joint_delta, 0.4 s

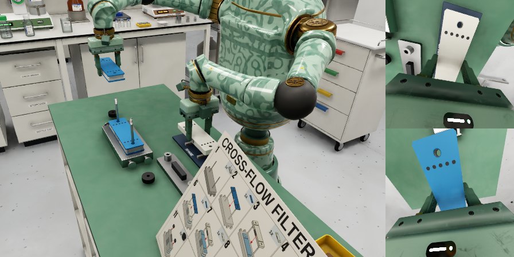R joints 109 38 -105 84 -110 101 -77, 538 -232 174, -1 1 -100, 100 -1 -1, 58. L joints 83 40 -91 121 111 -106 24, 378 143 68, 0 0 -100, -100 1 0, 56. Torso joints 372. Base. Camera 818 851 591, -44 -74 -52, -87 49 3

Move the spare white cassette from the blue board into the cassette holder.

R501501500501500501500490 L596391522340627453468490 B500500500
